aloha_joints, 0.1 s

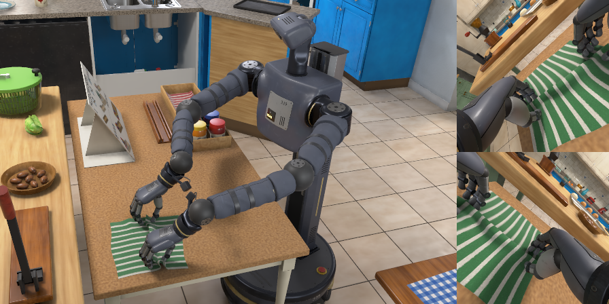R joints 78 -2 -86 54 36 -72 78, 707 47 17, 11 1 -99, 97 -23 11, 23, tips 15 28 124, 21 66 126, 4 66 125, -13 67 121, -28 69 110. L joints 83 27 -92 42 107 -40 -22, 769 216 17, 8 -8 -99, -87 48 -11, 24, tips 16 -28 124, 21 -66 125, 4 -68 125, -13 -66 122, -28 -68 109. Torso joints 585. Base. Camera 1284 1145 1035, -54 -66 -52, -79 61 5
[1.440, 0.475, -1.610, 0.740, 1.860, -0.706, -0.382, 0.25, 0.016, -0.028, 0.124, 0.021, -0.066, 0.125, 0.004, -0.068, 0.125, -0.013, -0.066, 0.122, -0.028, -0.068, 0.109, 1.367, -0.042, -1.499, 0.935, 0.636, -1.255, 1.361, 0.24, 0.015, 0.028, 0.124, 0.021, 0.066, 0.126, 0.004, 0.066, 0.125, -0.013, 0.067, 0.121, -0.028, 0.069, 0.110, 0.585, 0.000, 0.000, 0.000]

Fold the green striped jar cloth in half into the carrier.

[1.435, 0.469, -1.605, 0.729, 1.864, -0.705, -0.392, 0.12, 0.016, -0.039, 0.121, 0.021, -0.061, 0.124, 0.004, -0.065, 0.124, -0.013, -0.063, 0.122, -0.028, -0.065, 0.109, 1.365, -0.047, -1.500, 0.927, 0.636, -1.250, 1.360, 0.27, 0.016, 0.025, 0.124, 0.021, 0.067, 0.125, 0.004, 0.066, 0.125, -0.013, 0.067, 0.121, -0.028, 0.069, 0.110, 0.585, 0.000, 0.000, 0.000]
